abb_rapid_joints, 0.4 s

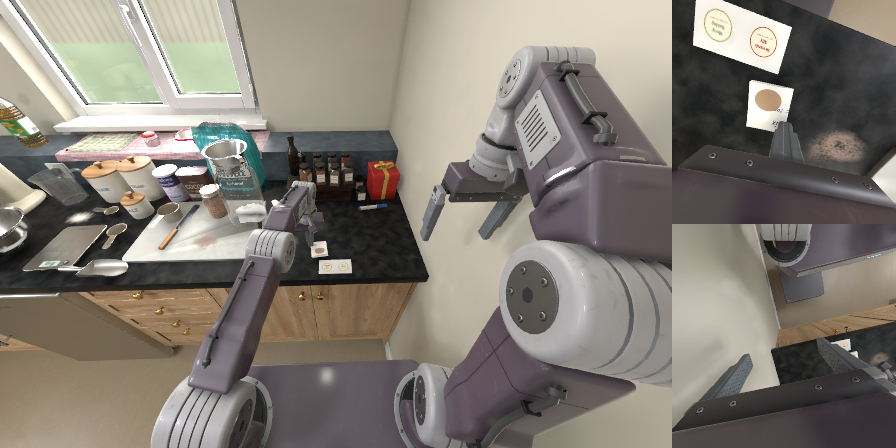R joints 14 0 76 0 104 -14, 321 -251 1278, 0 0 -100, 0 100 0, 110. L joints -12 73 31 -1 73 17, 603 80 926, 7 0 -100, -9 100 0, 0. Torso joints 693. Camera 24 -3 1608, 71 -2 -71, -3 -100 0
T_ROB_R: MoveAbsJ [13.8,-0.5,76.2,0.0,104.3,-13.8], vmax, fine, tool0;
T_ROB_R: g_MoveTo 110.0;
T_ROB_L: MoveAbsJ [-11.7,72.7,30.7,-1.0,72.8,17.2], vmax, fine, tool0;
T_ROB_L: g_MoveTo 0.0;
Set_torso [693.1];

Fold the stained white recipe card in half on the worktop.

T_ROB_L: MoveAbsJ [-11.7,72.6,30.1,-1.1,73.5,17.3], vmax, fine, tool0;
